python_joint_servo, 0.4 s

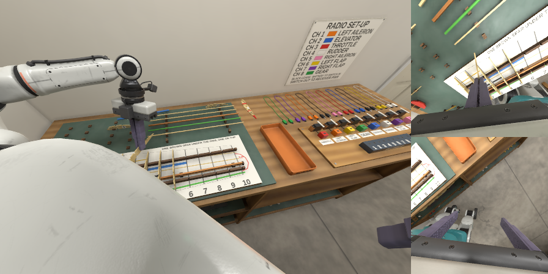R joints 131 60 -97 129 -56 98 -109, 297 -225 269, 0 0 -100, 0 -100 0, 128. L joints 66 92 -69 117 103 -102 44, 255 415 104, -33 -10 -94, 30 -95 0, 2. Torso joints 397. Base. Head 34 49. Camera 135 44 503, 55 37 -75, 56 -83 0
right.servo_j([2.281, 1.040, -1.702, 2.254, -0.986, 1.718, -1.907])
right.gripper.move(0.128)
left.servo_j([1.148, 1.602, -1.206, 2.042, 1.799, -1.772, 0.767])
left.gripper.move(0.002)
torso.move(0.397)
base.move(0.000, 0.000, 0.000)
head.move(0.598, 0.849)

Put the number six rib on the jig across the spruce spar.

right.servo_j([2.280, 1.040, -1.702, 2.254, -0.986, 1.718, -1.908])
left.servo_j([1.152, 1.403, -1.168, 2.097, 1.845, -1.693, 1.304])
left.gripper.move(0.000)
